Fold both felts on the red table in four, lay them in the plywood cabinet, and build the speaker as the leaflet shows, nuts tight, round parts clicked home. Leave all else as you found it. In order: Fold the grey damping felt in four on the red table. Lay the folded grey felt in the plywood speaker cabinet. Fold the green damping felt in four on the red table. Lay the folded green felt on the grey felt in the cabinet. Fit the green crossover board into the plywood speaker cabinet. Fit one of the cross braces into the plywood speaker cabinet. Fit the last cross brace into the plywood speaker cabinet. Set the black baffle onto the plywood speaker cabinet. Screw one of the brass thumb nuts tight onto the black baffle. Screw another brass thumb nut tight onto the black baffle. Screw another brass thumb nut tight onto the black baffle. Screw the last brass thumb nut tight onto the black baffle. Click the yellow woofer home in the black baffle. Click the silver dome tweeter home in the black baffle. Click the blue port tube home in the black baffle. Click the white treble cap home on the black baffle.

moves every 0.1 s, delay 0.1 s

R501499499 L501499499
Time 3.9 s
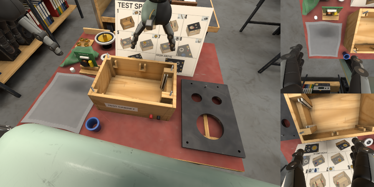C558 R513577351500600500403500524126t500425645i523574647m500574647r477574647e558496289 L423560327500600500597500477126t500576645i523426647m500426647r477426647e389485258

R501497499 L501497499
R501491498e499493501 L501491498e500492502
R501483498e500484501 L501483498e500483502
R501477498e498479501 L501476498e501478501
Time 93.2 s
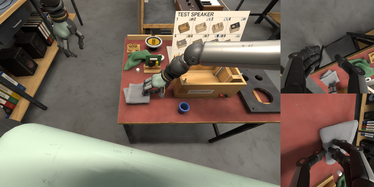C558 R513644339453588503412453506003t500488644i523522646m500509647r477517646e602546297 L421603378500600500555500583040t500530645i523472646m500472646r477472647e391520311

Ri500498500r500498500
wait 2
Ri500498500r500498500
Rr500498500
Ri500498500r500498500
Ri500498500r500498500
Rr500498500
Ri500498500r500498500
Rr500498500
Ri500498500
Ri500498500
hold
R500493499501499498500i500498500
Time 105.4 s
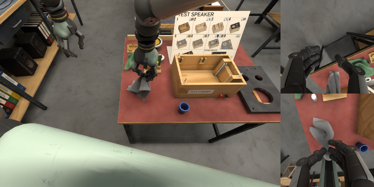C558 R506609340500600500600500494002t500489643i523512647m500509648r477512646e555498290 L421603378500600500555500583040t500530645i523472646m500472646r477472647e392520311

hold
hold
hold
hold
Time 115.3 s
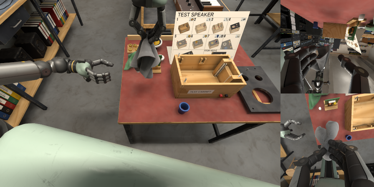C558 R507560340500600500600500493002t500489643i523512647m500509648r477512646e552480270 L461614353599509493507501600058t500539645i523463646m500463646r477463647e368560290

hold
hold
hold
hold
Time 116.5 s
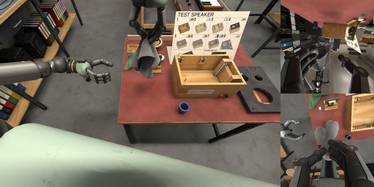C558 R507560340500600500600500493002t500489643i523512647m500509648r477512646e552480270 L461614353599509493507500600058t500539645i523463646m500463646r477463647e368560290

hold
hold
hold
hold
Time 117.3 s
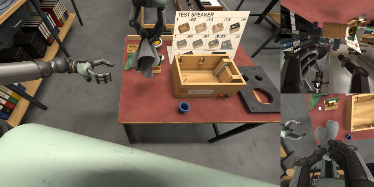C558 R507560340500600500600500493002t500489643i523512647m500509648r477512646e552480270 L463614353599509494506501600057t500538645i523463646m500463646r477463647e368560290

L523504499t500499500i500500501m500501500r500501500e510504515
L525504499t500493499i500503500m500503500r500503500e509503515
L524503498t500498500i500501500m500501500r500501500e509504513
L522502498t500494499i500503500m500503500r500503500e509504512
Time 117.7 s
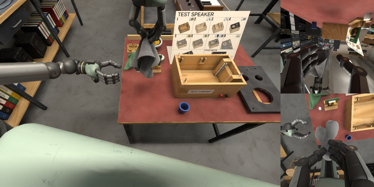C558 R507560340500600500600500493002t500489643i523512647m500509648r477512646e552480270 L473616353599509493507500600048t500533645i523467647m500467646r477467647e371561295

L521501498t500501500i500501500m500501500r500501500
R501500498 L521501498
L520500498
L520498497
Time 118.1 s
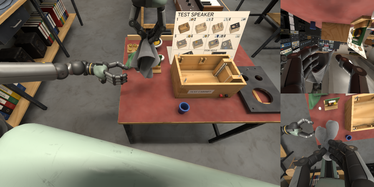C558 R507560340500600500600500493002t500489643i523512647m500509648r477512646e552480270 L482617353599509493507500600046t500533645i523468647m500468646r477468647e374562300

L519497497
L518497498
L517496498
L514495498
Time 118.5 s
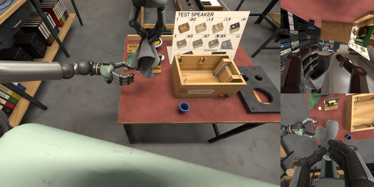C558 R506560340500600500600500493002t500489643i523512647m500509648r477512646e552480270 L490617352599509493507500600047t500533645i523468647m500468646r477468647e377563303

L510494498
L507493499
L505491498
L504490498
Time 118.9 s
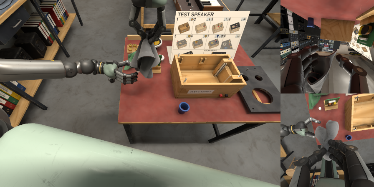C558 R506560340500600500600500493002t500489643i523512647m500509648r477512646e552480270 L494614352599509493507500600047t500533645i523468647m500468646r477468647e378563305

L503489499
L502490499
L501492499
hold
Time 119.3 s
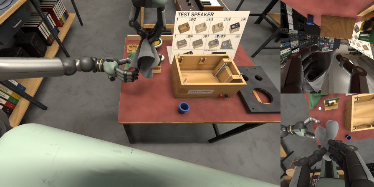C558 R506560340500600500600500493002t500489643i523512647m500509648r477512646e552480270 L494610352599509494506500600047t500533645i523468647m500468646r477468647e377562304

hold
hold
L501497499t500497500i500504500m500503500r500504500
L500495500t500495500i500505500m500505500r500505500
L500494501i500505500r500505500
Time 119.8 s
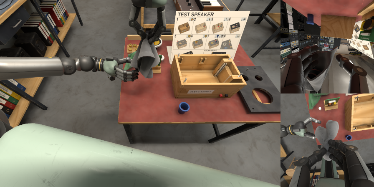C558 R506560340500600500600500493002t500489643i523512647m500509648r477512646e552480270 L494609352599509493507501600046t500533645i523469647m500469646r477469647e377562304

L500495500t500495500i500505500m500505500r500505500
Lt500495500i500505500m500505500r500505500
L501498499t500495500i500505500m500505500r500505500
Lt500495500i500505500m500505500r500505500
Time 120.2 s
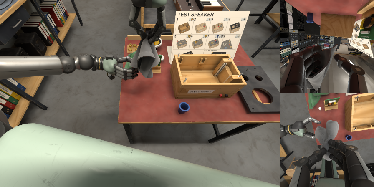C558 R506560340500600500600500493002t500489643i523512647m500509648r477512646e552480270 L494608353599509493507501600034t500527645i523475647m500475646r477475647e377561304

Lt500495500i500505500m500505500r500505500
Lt500495500i500505500m500505500r500505500
Lt500495500i500505500m500505500r500505500
Lt500495500i500505500m500505500r500505500
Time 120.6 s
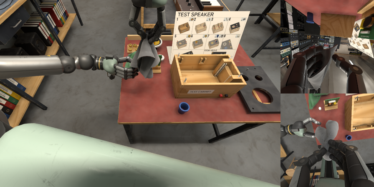C558 R506560340500600500600500493002t500489643i523512647m500509648r477512646e552480270 L494608353599509493506500600023t500522645i523481647m500481646r477481647e377561304

Lt500495500i500505500m500505500r500505500
Lt500495500i500505500m500505500r500505500
Lt500495500i500505500m500505500r500505500
Lt500495500i500505500m500505500r500505500
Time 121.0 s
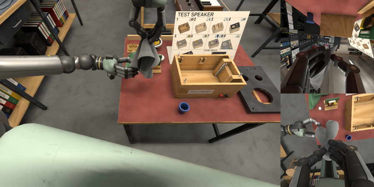C558 R506560340500600500600500493002t500489643i523512647m500509648r477512646e552480270 L494608353599509493507500600012t500516645i523487647m500487647r477487647e377561304

Lt500495500i500505500m500505500r500505500
Lt500495500i500506500m500505500r500505500
Lt500495500i500506500m500505500r500505500
Lt500495500i500506500m500506500r500506500
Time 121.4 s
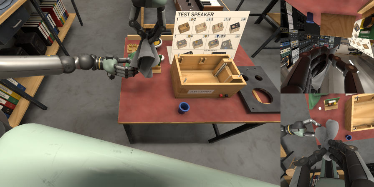C558 R506560340500600500600500493002t500489643i523512647m500509648r477512646e552480270 L494608353599509493507500600002t500512645i523493647m500491647r477492647e377561304

Lt500494499i500505499m500507499r500506499
Lt500493498m500506498r500503499
Lt500484493i500507497m500511495r500506497
Lt500477488i500510495m500515493r500509495
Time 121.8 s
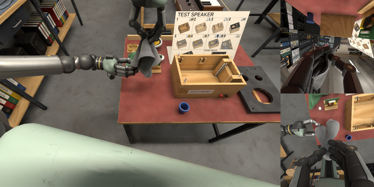C558 R506560340500600500600500493002t500489643i523512647m500509648r477512646e552480270 L494608353599509493507500600002t500511646i523499646m500492649r477498647e377561304

Lt500476486i500509495m500517492r500510495
Lt500478487
L499498499t500480489i500502499r500506497
R502499498500500501500 L495495498501500503500
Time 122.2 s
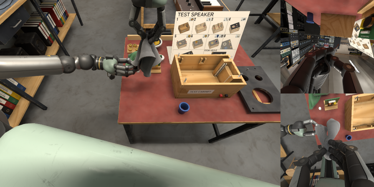C558 R506560340500600500600500493002t500489643i523512647m500509648r477512646e552480270 L494608353599509493507500600000t500506644i523508642m500489649r477503644e377561304

R504500498500500503500 L489490498501500506500m500519492
R506500498500500504500 L483485497501500509500
R508501498500500505500 L479481496501500512500
R507502498501500505500 L479479496501500513500
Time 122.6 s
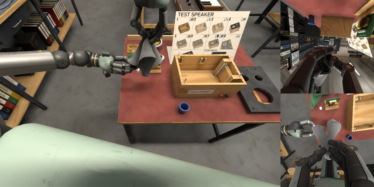C558 R508561340497600500600503493002t500489643i523512647m500509648r477512646e556480271 L489604352598517494506500600000t500505644i523508642m500489649r477505643e373557299

R507502498501500506500 L480477496501500514500
R507501498500500506500 L483477496500501514500r500502499
R507502498500500505500 L486478496500501513500
R505503499500500505500 L488478496501500513500
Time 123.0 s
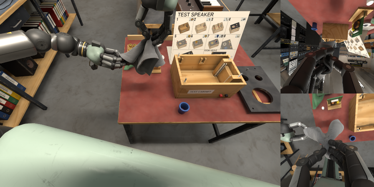C558 R510562340489599500599511493002t500489643i523512647m500509648r477512646e565481272 L480595351593536494506500600000t500505644i523508642m500489649r477507642e368551291

R505502498501500505500 L491477495501500513500
R505502498501500506500 L494476494501501514500
R505503498501500507500 L496476494501501515500e506480509
R505503498500500508500 L497475495501500515500i500501500
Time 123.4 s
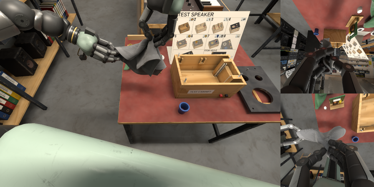C558 R512563339481598501598519494003t500488643i523512647m500509648r477512646e574482272 L476586349584553495506500600000t500504644i523508642m500488649r477507642e367546290

R504503498500500507500 L497475495501500515500
R503504499501500507500 L497474495501501515500
R503504499501500507500 L497474495501501515500
R504505498500500508500 L499474494501500515500
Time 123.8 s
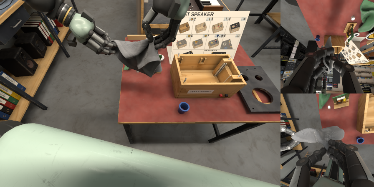C558 R513565339470595502595530494003t500488643i523512647m500509647r477512646e583486273 L473576347570571496506500600000t500504644i523508642m500488649r477507642e371537294

R504505498500500508500 L500474494501500514500
R505505498501500507500 L501473495501500514500
R505505498501500507500 L502474494500500514500e526460510
R505506498500500508500 L505474494501500514500e528455505
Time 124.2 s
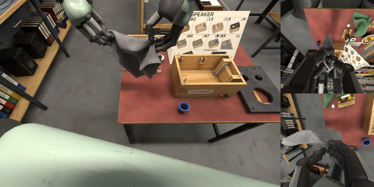C558 R514567339460592502591540494003t500488644i523512647m500509647r477512646e593491274 L472565345554584497506500600000t500504644i523508642m500488649r477507642e379524300

R505507498500500509500 L508473494501500513500e531454502
R506508499501500509500 L512474494501500513500e535452498
R506508499501500508500 L513476494501500512500e538452494
R505506498501500506500 L512480495500500510500e534461492
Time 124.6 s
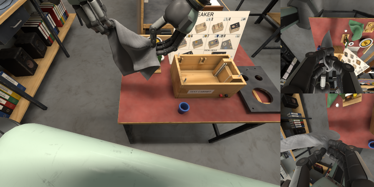C558 R515571339449586503586551494003t500488644i523512647m500508647r477512646e602497274 L475554343536593498506500600000t500504644i523508642m500488649r477507642e391504300

R504504498500500505500 L509485496500500507500e527472492
R501502499 L504492498e515486496
hold
L498500499500500500500
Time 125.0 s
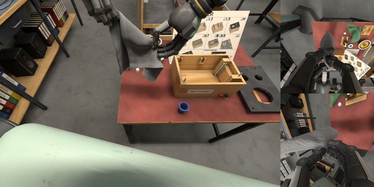C558 R516573339442582503581558494003t500488644i523512647m500508647r477512646e607502274 L478547342526597498506500600000t500504644i523508642m500488649r477507642e401492297

hold
hold
hold
Rt500495501i500503500m500508499r500503500
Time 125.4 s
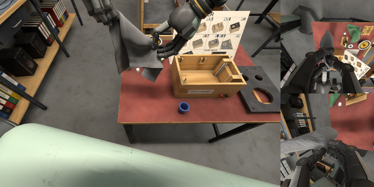C558 R516573339443582503582557494003t500488644i523512647m500508647r477512646e607502274 L478548342526597498506501600000t500504644i523508642m500488649r477507642e402492297

Rt500490502i500507500m500513499r500507501
Rt500485501i500510500m500517498r500510500
Rt500487501i500511500m500514500r500511500
Rt500489500i500512500m500511500r500511500
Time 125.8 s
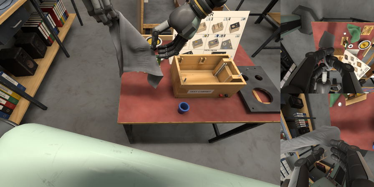C558 R516573339443582503582557494021t500480645i523517646m500519646r477518647e607501274 L478548342526597498506500600000t500504644i523508642m500488649r477507642e402492297

Rt500490500i500512500m500509501r500512500
Rt500491500i500510500m500508501r500510500
hold
hold
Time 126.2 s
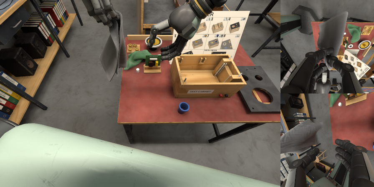C558 R516573339443582503582557494046t500468645i523531647m500532647r477531647e607501274 L478548342526597498506501600000t500504644i523508642m500488649r477507642e402492297

hold
R501499499
R502499498
R503499498
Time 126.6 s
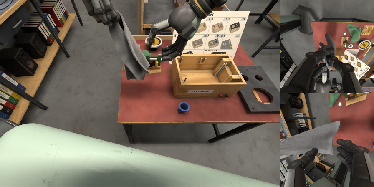C558 R517573339443582503582557494052t500465645i523534647m500534647r477534646e607501274 L478548342526597498506501600000t500504644i523508642m500488649r477507642e402492297

R504500498499501500500
R505500499497504501500
R507500498495508502500
R510500497492510503500
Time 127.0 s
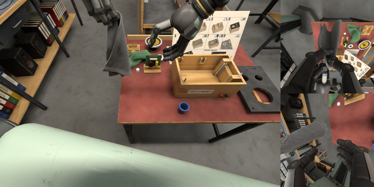C558 R518573339442582503581558491052t500465645i523534647m500534647r477534646e608502273 L478548342526597498506501600000t500504644i523508642m500488649r477507642e402492297

R514501496491511503500
R517501496491512503500
R519502495491512503500
R521502494492511503500e514507489
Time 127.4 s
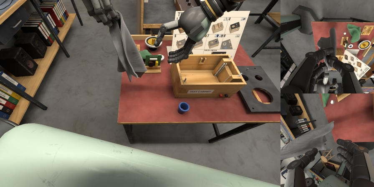C558 R524573338439579503575559470052t500465645i523534647m500534647r477534646e614506271 L478548342526597498506501600000t500504644i523508642m500488649r477507642e402492297

R524503494492511503500
R522502494492510502500
R519502495493508502500
R512501497496505501500
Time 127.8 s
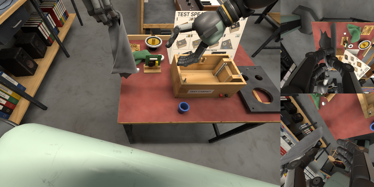C558 R533575336436577503566557451052t500465645i523534647m500534647r477534646e621509265 L478548342526597498506501600000t500504644i523508642m500488649r477507642e402492297

R505501498
hold
R499499499500500500500
hold
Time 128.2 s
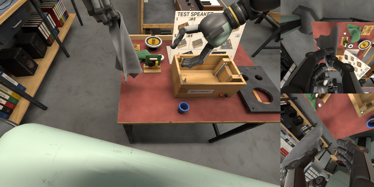C558 R536575335436577503563556446052t500465645i523534647m500534647r477534646e623511263 L478548342526597498506501600000t500504644i523508642m500488649r477507642e402492297

hold
hold
hold
hold
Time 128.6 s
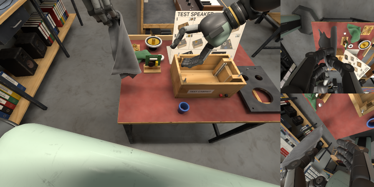C558 R536575335436577503563556446052t500465645i523534647m500534647r477534646e623511263 L478548342526597498506501600000t500504644i523508642m500488649r477507642e402492297

hold
hold
hold
hold
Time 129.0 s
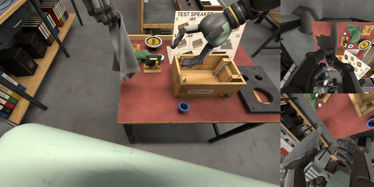C558 R536575335436577503563556446052t500465645i523534647m500534647r477534646e623511263 L478548342526597498506501600000t500504644i523508642m500488649r477507642e402492297

hold
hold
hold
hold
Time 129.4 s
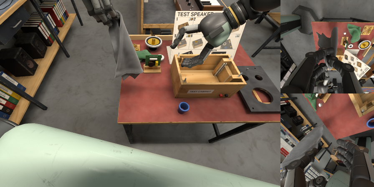C558 R536575335436577503563556446052t500465645i523534647m500534647r477534646e623511263 L478548342526597498506501600000t500504644i523508642m500488649r477507642e402492297

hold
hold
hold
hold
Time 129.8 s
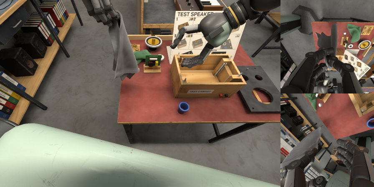C558 R536575335436577503563556446052t500465645i523534647m500534647r477534646e623511263 L478548342526597498506501600000t500504644i523508642m500488649r477507642e402492297

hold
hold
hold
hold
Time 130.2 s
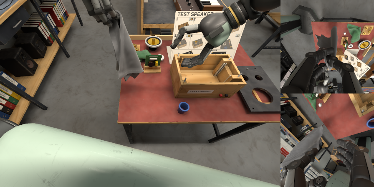C558 R536575335436577503563556446052t500465645i523534647m500534647r477534646e623511263 L478548342526597498506501600000t500504644i523508642m500488649r477507642e402492297

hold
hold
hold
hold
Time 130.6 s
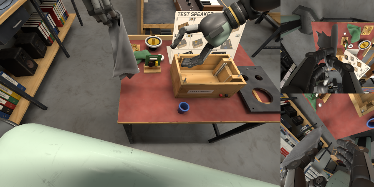C558 R536575335436577503563556446052t500465645i523534647m500534647r477534646e623511263 L478548342526597498506501600000t500504644i523508642m500488649r477507642e402492297

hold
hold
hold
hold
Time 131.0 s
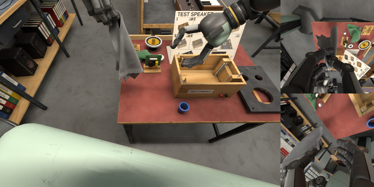C558 R536575335436577503563556446052t500465645i523534647m500534647r477534646e623511263 L478548342526597498506501600000t500504644i523508642m500488649r477507642e402492297

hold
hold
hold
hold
